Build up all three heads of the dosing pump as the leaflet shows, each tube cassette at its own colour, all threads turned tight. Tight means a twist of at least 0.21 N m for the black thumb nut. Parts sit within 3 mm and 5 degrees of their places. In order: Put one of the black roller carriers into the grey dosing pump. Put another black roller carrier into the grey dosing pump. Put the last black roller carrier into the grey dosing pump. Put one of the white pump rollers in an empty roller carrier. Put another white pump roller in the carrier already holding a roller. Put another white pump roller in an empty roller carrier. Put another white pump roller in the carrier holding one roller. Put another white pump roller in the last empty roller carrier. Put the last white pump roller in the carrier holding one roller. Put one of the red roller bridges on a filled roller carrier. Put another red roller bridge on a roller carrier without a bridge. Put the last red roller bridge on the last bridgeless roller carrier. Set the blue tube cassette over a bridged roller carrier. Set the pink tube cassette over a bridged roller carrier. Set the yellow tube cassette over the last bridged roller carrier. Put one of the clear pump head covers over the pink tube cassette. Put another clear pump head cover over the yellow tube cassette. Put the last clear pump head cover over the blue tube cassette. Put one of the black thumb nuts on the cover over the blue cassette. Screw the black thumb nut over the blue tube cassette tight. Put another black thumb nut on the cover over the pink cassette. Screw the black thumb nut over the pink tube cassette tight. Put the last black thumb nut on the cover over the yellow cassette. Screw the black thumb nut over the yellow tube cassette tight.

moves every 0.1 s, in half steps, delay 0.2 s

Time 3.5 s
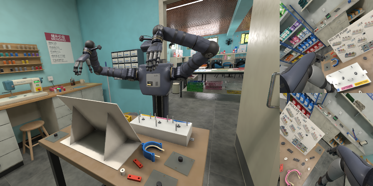C515 R399516483500600500461500408096t515488623i521606624m504606625r487607622l472604602e396518567 L515513427500600500539500592096t515512623i521394624m504394625r487393622l472396602e600494445

hold
B505500500
B515500500
B525500500
B525500500
B514500500
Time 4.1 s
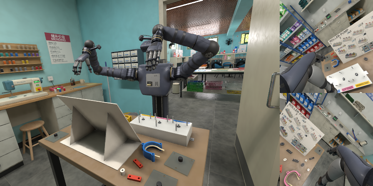C515 R398516479500600499461500408096t515488623i521606624m504606625r487607622l472604602e394518561 L513512423500600500539500592096t515512623i521394624m504394625r487393622l472396602e598494440

hold
hold
hold
hold
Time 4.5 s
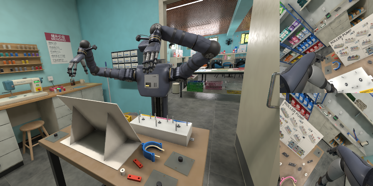C515 R396517474501600500461500408096t515488623i521606624m504606625r487607622l472604602e393518558 L511513418500600500539500592096t515512623i521394624m504394625r487393622l472396602e597494436

hold
hold
hold
hold
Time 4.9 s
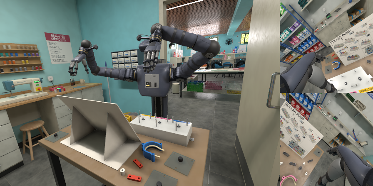C515 R395517474501600500461500408096t515488623i521606624m504606625r487607622l472604602e393518558 L511513417500600501539499592096t515512623i521394624m504394625r487393622l472396602e597494436

hold
hold
Li499500500m500505500r500501500
Li497500500m500529496r500518501l500505503
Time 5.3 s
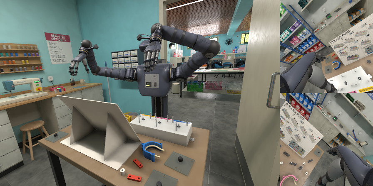C515 R396516475500600500461500408096t515488623i521606624m504606625r487607622l472604602e393518558 L511513418500600500539500592096t515512623i521394624m504394625r487393622l472396602e597494436

Li496500500m501554477r500547490l503533506
Li495500500m502553460r502563461l507560489
Lm502532455r503545449l507558460
Lr502520460l502531454
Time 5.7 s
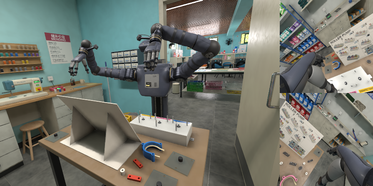C515 R396516475500600500461500408096t515488623i521606624m504606625r487607622l472604602e393518558 L511513419500600500539500592074t515512623i516395624m505451595r489452599l477444602e597494436

Lm500501489l501506469
Lm500501496r500501493l501500491
Lr500499495l501500496
Lt500499500i500502501r500499496
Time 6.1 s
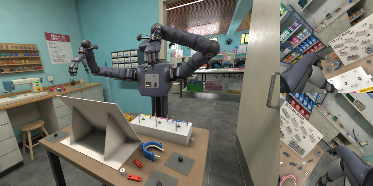C515 R396516475500600500461500408096t515488623i521606624m504606625r487607622l472604602e393518558 L511513418500600500539500592072t515512623i515395624m506456576r490461570l478461562e597494436

L492502502500504500500t500491502i500515502l500499498
L479504507500512500500t500488501i500517499
L462516514500520500500t500486500i500513497
L449534519500528500500t500488495i500510487
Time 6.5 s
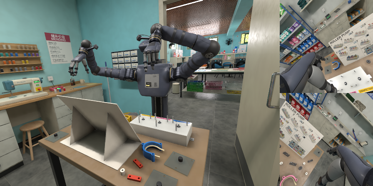C515 R396516474500600500461500408096t515488623i521606624m504606625r487607622l472604602e393518558 L508514419500600500544500590054t515503625i515411625m506457574r490460566l479461560e595494436

L441550521500534500500t500489489i501510484
L436556521500536500500t500488484i500504492
L435558522500538500500t500494489i500503493
L434558525501538502500t500496492i500501497e465528482
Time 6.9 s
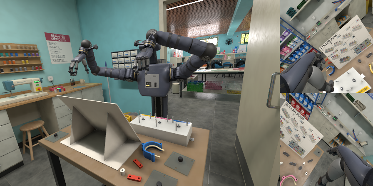C515 R396516474500600500461500408096t515488623i521606624m504606625r487607622l472604602e393518558 L495524424501600500565500576033t516487612i516420611m506457574r490460566l479461560e589499432

L436558524501538502500t499498500i500503498l500500499
L436558524500538500500t500493499i501507498m500500497r500500497l500500498
L435560522500538500500t500499499i500500499m500499500r501500500l501500500
L435560522501538502500i500499499m500500501r500500501l500500501
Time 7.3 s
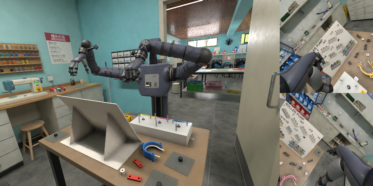C515 R396516475500600500461500408096t515488623i521606624m504606625r487607622l472604602e393518558 L483535428501600500582499557028t515483609i516424608m506457574r490460566l478461559e580505428

L435560522499538503500
L437558523499538503500
L437560523501538502500i500499501e450540496
L437562523500536500500e447538499
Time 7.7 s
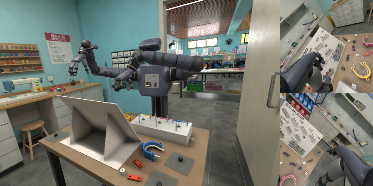C515 R396516474500600500461500408096t515488623i521606624m504606625r487607622l472604602e393518558 L469548433500600500595500531029t516484607i516423607m506457574r490460566l478461560e569515426

L439564522500536500500e446542502
L441564521501538502500
L443566520501538502500
L444568519498538501500
